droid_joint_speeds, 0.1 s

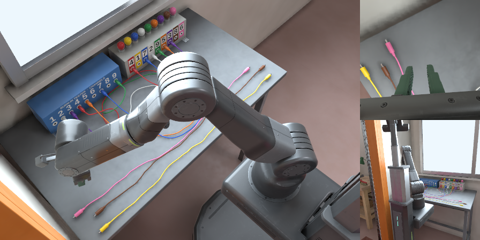R joints -52 49 74 4 48 -20, 472 440 884, 6 15 -99, 94 -34 0, 25. Torso joints 443. Base. Camera -32 518 1847, 38 -38 -84, -71 -71 0

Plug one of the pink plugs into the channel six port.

[-0.20, 0.12, -0.15, 0.15, 0.05, -0.52, 0.78, 0.000, 0.000, 0.000, 0.00]
